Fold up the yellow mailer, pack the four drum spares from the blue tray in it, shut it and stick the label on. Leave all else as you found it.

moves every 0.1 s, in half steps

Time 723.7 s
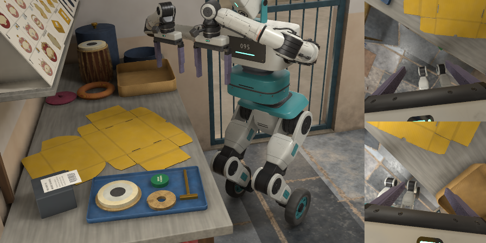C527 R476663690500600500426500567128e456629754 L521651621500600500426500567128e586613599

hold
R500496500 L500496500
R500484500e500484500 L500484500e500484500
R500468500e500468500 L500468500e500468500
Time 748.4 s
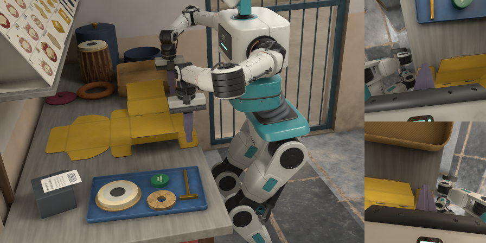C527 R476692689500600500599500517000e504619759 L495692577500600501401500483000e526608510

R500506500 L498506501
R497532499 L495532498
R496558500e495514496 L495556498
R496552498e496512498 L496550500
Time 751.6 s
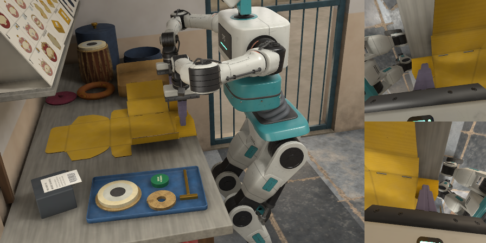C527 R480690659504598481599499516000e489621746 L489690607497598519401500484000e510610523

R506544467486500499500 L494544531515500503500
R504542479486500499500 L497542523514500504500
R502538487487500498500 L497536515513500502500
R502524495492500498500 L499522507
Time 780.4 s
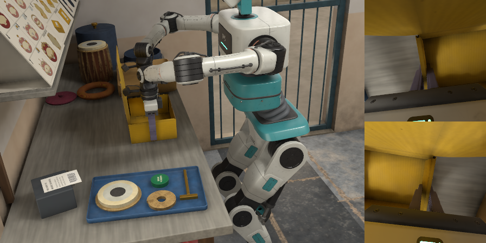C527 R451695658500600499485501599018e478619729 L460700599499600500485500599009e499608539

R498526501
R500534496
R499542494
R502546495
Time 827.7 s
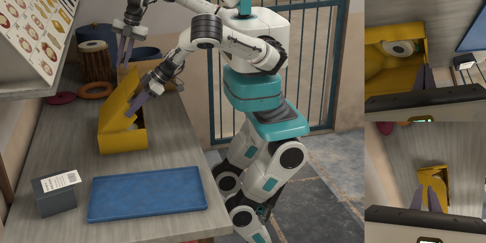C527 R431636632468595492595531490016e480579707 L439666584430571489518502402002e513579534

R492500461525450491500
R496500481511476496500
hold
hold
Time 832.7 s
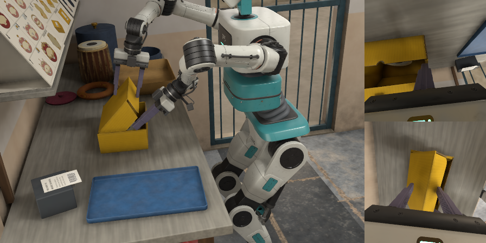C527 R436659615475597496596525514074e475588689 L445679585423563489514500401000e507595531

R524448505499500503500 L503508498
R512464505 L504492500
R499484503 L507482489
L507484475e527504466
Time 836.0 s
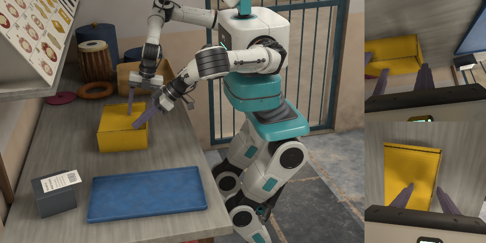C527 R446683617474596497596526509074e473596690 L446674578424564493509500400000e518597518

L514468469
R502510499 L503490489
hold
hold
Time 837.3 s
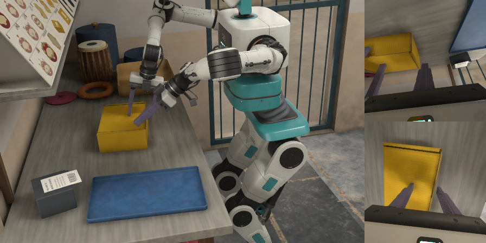C527 R446684617473596497596528509074e473596690 L448669574424564493509500400000e523597514

R500450504 L492488454473526492500e549508470
R492428518498500497500 L489482437461538488500e567506460
R483440539493498492500 L490482434457540485500e560502468
R473460561490498487500 L490488441472528488500e551508476
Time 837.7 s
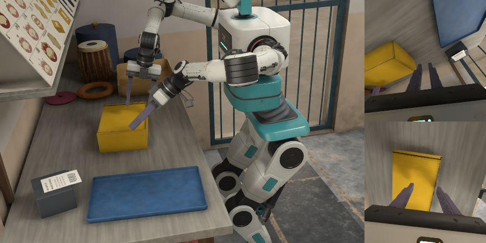C527 R444672621476597495597524509074e474591697 L446666562428569494484475405030e535598507

R467472576488500484500 L489494453501508490500e545516479
R468474578488498484500 L493500460527490491500
R467476579488498484500 L493502467543478494500
R468478581488498484500 L491506473550472495500
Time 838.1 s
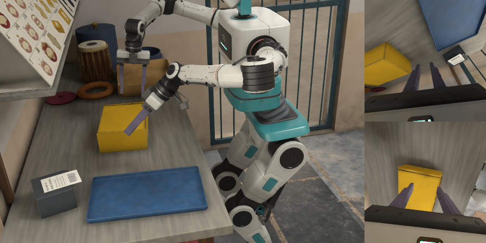C527 R437666639488598485599513509074e477594717 L444666553432574502487491401030e545603502

R468478581489498485500 L491508475553472495500
R467476579488498486500 L491508475553472495500
R467476579487498485500 L491508475552470494500
R474482563491500489500 L491506475552470494500
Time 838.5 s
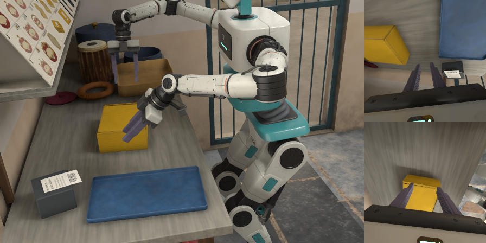C527 R430660657500597475600503510074e480599729 L442667547434573517510531406030e552608500

R489492529497500495500 L491506475552472494500
L490506474553472495500
L490504474551470496500
L488504475550470495500e515506498
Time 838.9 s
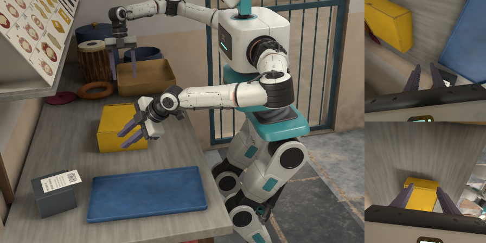C527 R428659660502596474600500510074e481599731 L440668542431566530531564430030e557612499

L488504475552472494500
L488502475553472495500
L490504474552472494500
L489502472552470494500
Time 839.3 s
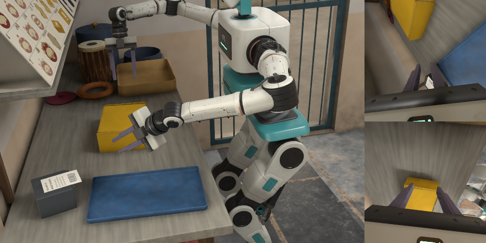C527 R428659660502597474600501510074e481599730 L437669536426555539546583469030e559614499

L489502472553470495500
L486506471553472495500
L479510471552472494500
L466516473537478504500
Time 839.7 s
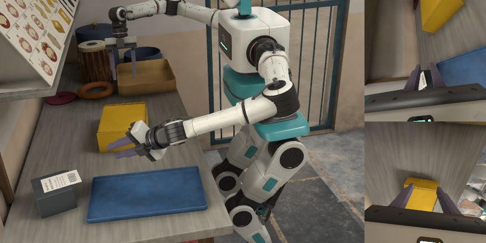C527 R428659660502597474600501510074e481599730 L434671529420543541552584515030e559618499

L454522476509490520500
L445532476492498530500
L433538476484500537500
L430544473481498539500
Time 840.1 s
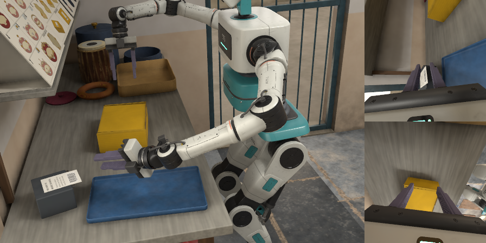C527 R428659660502597474600501510074e481599730 L421677524411525539533593516030e550632501

L453532483487496526500
L484512493494498510500
hold
R500500500
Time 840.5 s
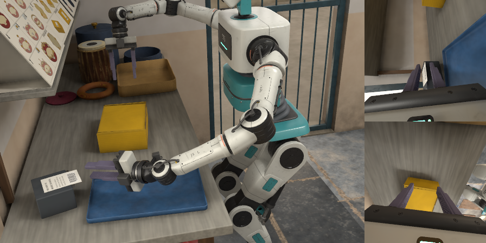C527 R428659660502597474600501510074e481599730 L415681521408517536522597511030e546640505

L499500503
hold
hold
L501498502
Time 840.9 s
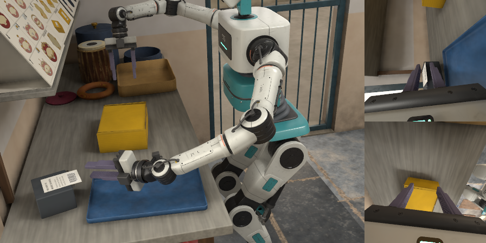C527 R428659660502597474600501510074e481599730 L415681521408517536522597511030e546640505

hold
hold
hold
L478506490
L459512480
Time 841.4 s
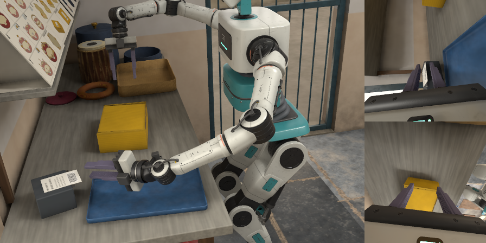C527 R428659660502597474600501510074e481599730 L413681520408517536522597511030e544641506

L456512479
L464508481
L473504485500498500500
L483502491
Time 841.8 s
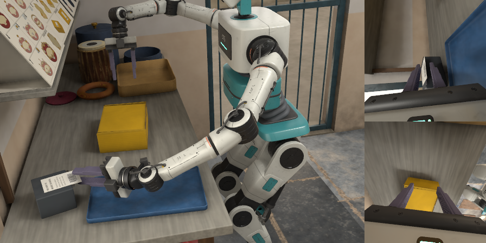C527 R428659660502597474600501510074e481599730 L405683516408517536522597511030e534643511

L494500497
hold
L499500498
hold
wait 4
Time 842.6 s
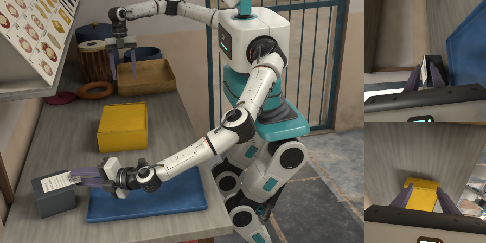C527 R428659660502597474600501510074e481599730 L404683516408517536522597511030e533643511

L501502497
hold
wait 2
R500500500500500500460 L500500500500500500470
R500500500500500500460
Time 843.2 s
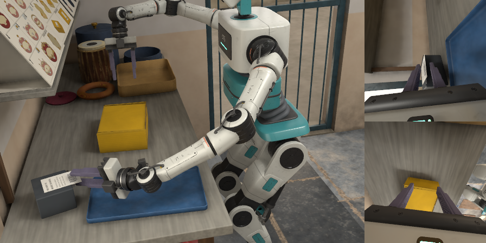C527 R428659660502597474600501510074e481599730 L404684516408517536522597511030e533643511

R500500500500500500460
hold
R500500500500500500460
R497502499500500500464
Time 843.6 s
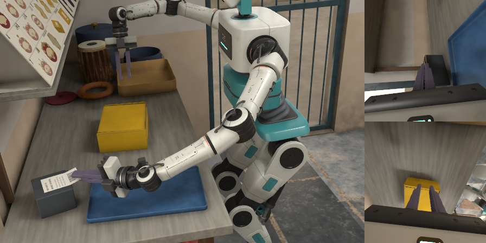C527 R429659660502596474600501510017e481599730 L404682516408515536521597511000e533643511

hold
hold
L501508502
L503502501
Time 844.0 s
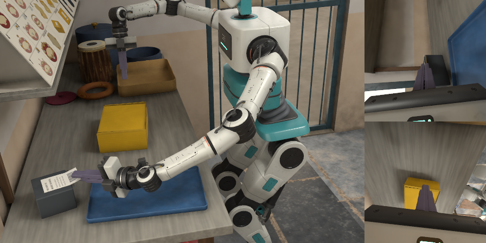C527 R428659660502596474600501510000e481599730 L404682516408515536520597510000e533643511

L504494502
L505486504
L513462506
L522430510
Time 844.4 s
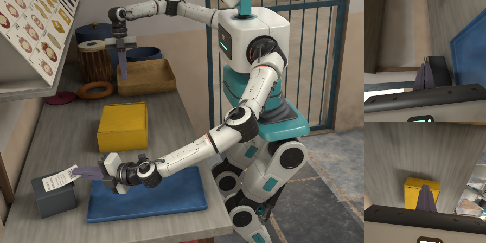C527 R428659660502596474600501510000e481599730 L406678516408516536522597511000e536640508

L530416520
L529422532
L529444550500506500500
L527466572500510500500e524474489
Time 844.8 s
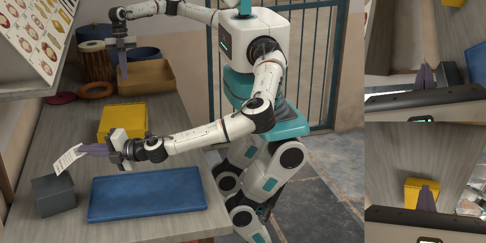C527 R428659660502596474600501510000e481599730 L412662524409517537522597510000e546630502

L526482586500512500500e515486494
L525494596501512502500e508500498
L526502603502512499500e504506500
L526500603500514500500e503508501
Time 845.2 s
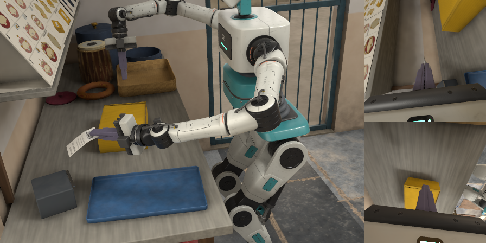C527 R428660660502596474600501510000e481599730 L418660545412517544523597509000e549629501

L525498601500514500500
L525500601500512500500
L526498603500512500500
L526500603500514500500
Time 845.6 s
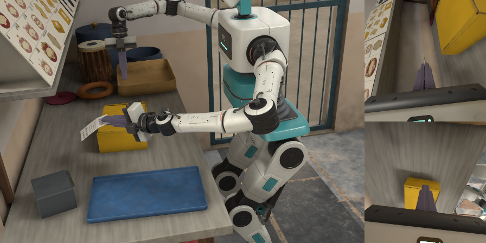C527 R428659660502596474600501510000e481599730 L424659567417517552524597506000e547632502

L526500603500514500500
L526500603500512500500
L525500601500512500500
L527500600500514500500
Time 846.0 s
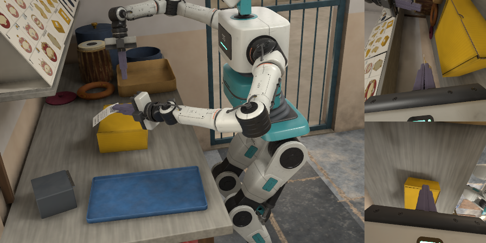C527 R428659660502596474600501510000e481599730 L430659590422517560524597504000e541635505

L527500600500512500500
L527500600500512500500
R496506477 L525520580500510500500
R489520435 L520552548500506500500
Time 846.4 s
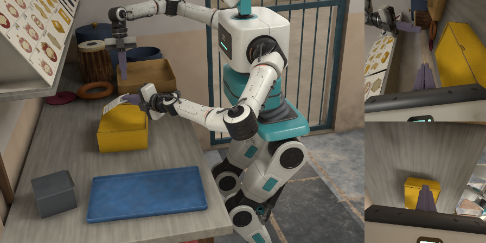C527 R428660659502596474600501510000e480599729 L436661611427517567524597502000e534641510

R482530407502502499500e466504420 L516564521
R479530399e470502411 L513548506
R480530401 L513532502
R481530402 L510528501
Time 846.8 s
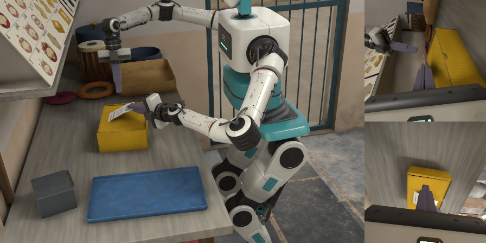C527 R424667637503597475600499509000e473601709 L439672614428517567524597502000e537651513

R480530401499502503500 L506524499
R480530401 L506520499
R484524424 L504512500
R492512465
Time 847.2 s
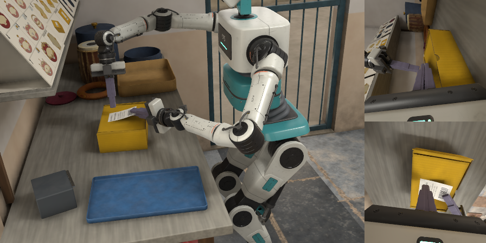C527 R420673617503597475600500508000e471606688 L440676614428517567524597502000e539654514

L501502502
R498498501
L500500500
R499508487 L500500500500500500514
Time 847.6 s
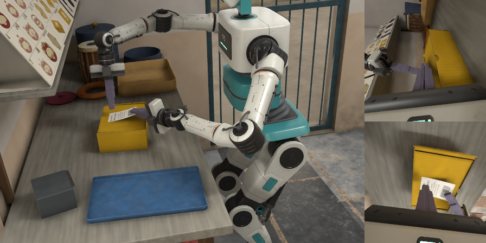C527 R420673616502597474600500508000e471606687 L440676614428517567524597502000e539654514

R501526465499502498500 L500500500500500500512
R502536460 L502500499
R502536478
R498528497499500503500 L503498501
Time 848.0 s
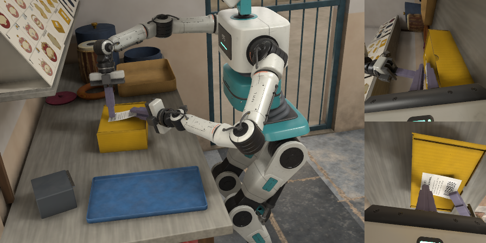C527 R420679609503597474600499507000e472611680 L440676614428517567524597502010e540654514

R498514501 L505498502
R498514501 L522494494
L543490475
L550484451
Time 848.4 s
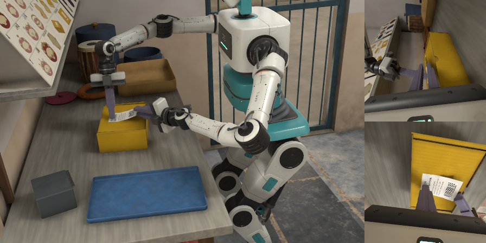C527 R420680609501596473600501507000e472611681 L446675612428517567524597502012e545653511

L536482422
L522480405
L517480401
R498506501 L514480400
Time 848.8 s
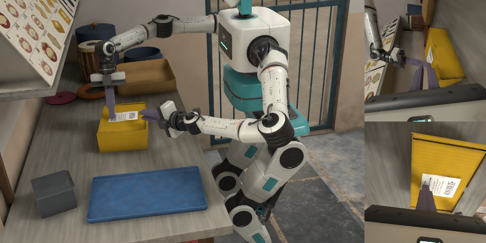C527 R420680609501596473600501507000e471611681 L453670592428517567524597502012e560642503

R498490501 L514480400
R517482502 L517480401
R555484503 L519480404
R564502507 L515482425
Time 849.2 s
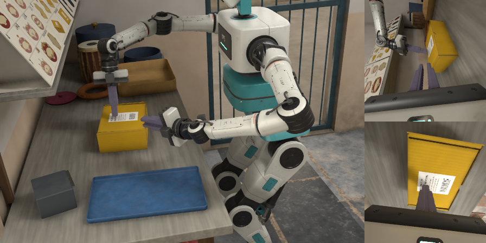C527 R426678610501596474600501507000e471608687 L457666570428517567525597502012e571628499

R535522505 L504490463
R507530501
R500520500
R500508500
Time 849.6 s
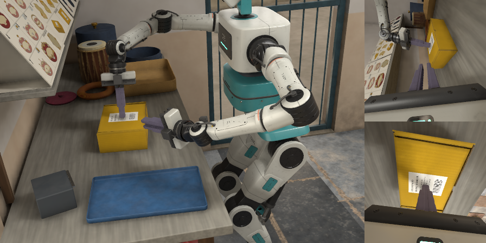C527 R430680611501596473600501507000e471608691 L458664565428517568524597502012e572625499

R500490500
R516480500
R554482502e502470529
R563502506
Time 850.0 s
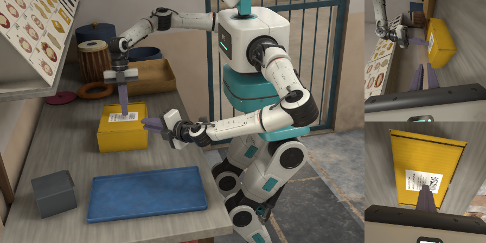C527 R435677611501596474600501507000e471604694 L457665565428517567524597502012e572625499

R535522505
R508528502
R500520500
R498506501
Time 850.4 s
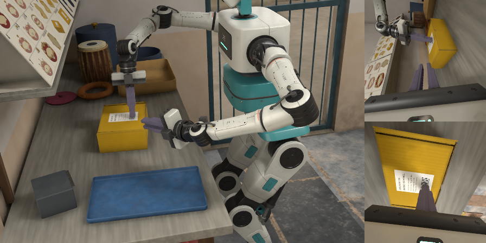C527 R440680611501596473600501507000e471604696 L457664565428517567524597502012e572625499

R498488501
R500478500
R499482498
hold
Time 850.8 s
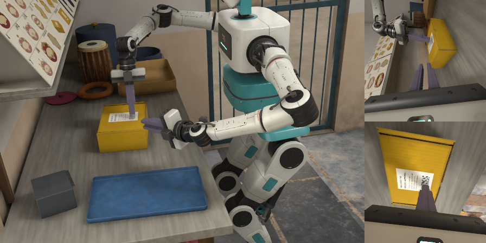C527 R440677611501596474600501507000e471603696 L457664565428517567524597502012e572625499

hold
hold
R502480536502500499540 L500500500500500500540
R504460571504500500540 L500500500500500500540
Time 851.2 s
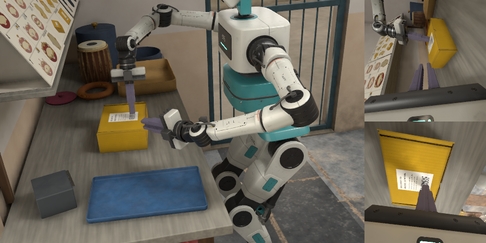C527 R440676614502597474600500507000e471602699 L457665565428517567524597502012e572625499

R504452583504500500540 L501500502500500500540
R503454581506500499540 L500500500500500500540
R503454581506500499540 L500500500500500500540
R504456583506498499526 L500500500
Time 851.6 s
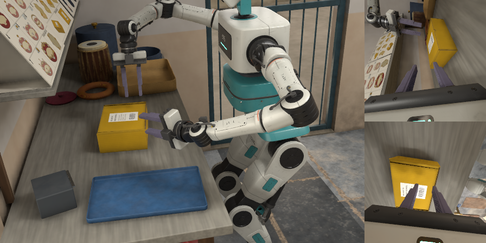C527 R441665632501597478600500507053e475596714 L457664565428517568524597502060e572625499

R504456583
R503454581504500500500e526476554
R503454581506500499500
R504458576506500499500
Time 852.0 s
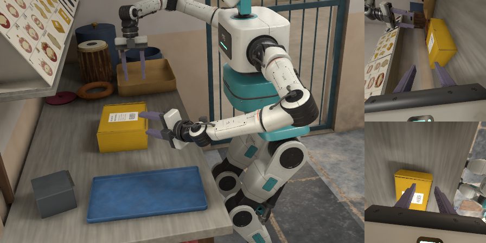C527 R441655651501598481600500508060e481592727 L457664565428517568524597502060e572625499

R503476546
R501492513
hold
hold
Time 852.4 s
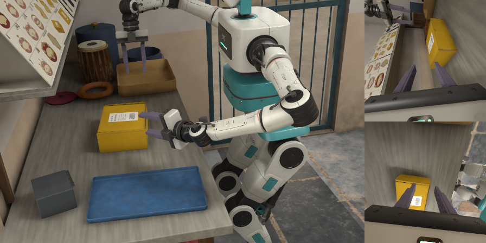C527 R442652657502598482600500508060e483591731 L457665565428517568524597502060e572625499

hold
hold
hold
hold
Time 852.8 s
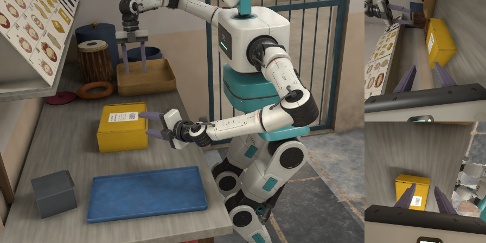C527 R442652657502598483600500508060e483591730 L457664565428517568524597502060e572625499

hold
hold
hold
hold
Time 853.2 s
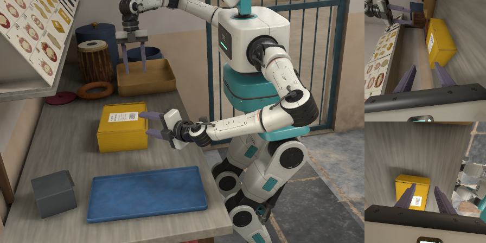C527 R442652657502598483600500508060e483591730 L457664565428517568524597502060e572625499

done
